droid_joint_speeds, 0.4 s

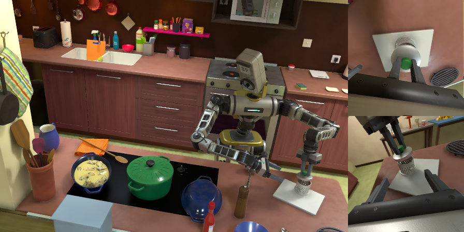R joints 62 27 -70 87 -68 34 -50, 511 78 101, 17 94 -31, 98 -17 0, 90. L joints 86 40 -72 89 -101 98 172, 526 205 126, 17 0 -98, 80 58 14, 24. Torso joints 430. Base. Camera 1884 -538 1131, -89 3 -46, 0 100 6

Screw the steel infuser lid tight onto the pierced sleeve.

[-0.05, -0.56, -0.07, -0.56, -0.08, -0.10, -0.15, 0.18, -0.09, 0.06, -0.02, 0.05, -0.06, -0.10, 0.01, 0.91, 0.000, 0.000, 0.000, 0.000]
